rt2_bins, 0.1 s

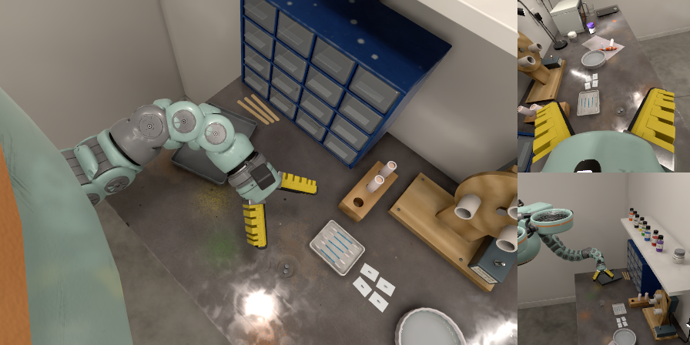R 313 -474 204, -61 -64 -47, -71 70 -4, 87. Camera 170 -402 699, 42 -4 -91, -2 -100 4

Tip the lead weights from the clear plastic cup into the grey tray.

0 127 132 125 127 131 130 1
